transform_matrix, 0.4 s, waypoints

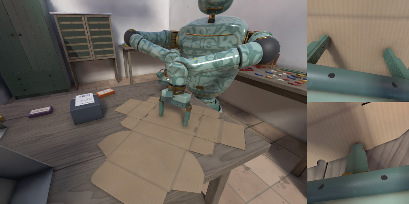R 459 -89 16, 18 0 -98, 2 -100 1, 0. L 616 27 16, 11 -1 -99, -8 -100 0, 110. Base. Camera 1064 240 365, -72 -50 -48, -57 82 -1
right matrix: 0.983 0.018 0.181 0.459 0.019 -1.000 -0.004 -0.089 0.180 0.007 -0.984 0.016; gripper: 0.000
left matrix: 0.991 -0.076 0.109 0.616 -0.076 -0.997 -0.008 0.027 0.109 0.000 -0.994 0.016; gripper: 0.110
base: 0.000 0.000 0.000

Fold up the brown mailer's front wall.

right matrix: 0.978 0.119 0.171 0.454 0.121 -0.993 0.000 -0.092 0.170 0.020 -0.985 0.032
left matrix: 0.993 -0.045 0.113 0.614 -0.045 -0.999 -0.006 0.037 0.113 0.001 -0.994 0.026
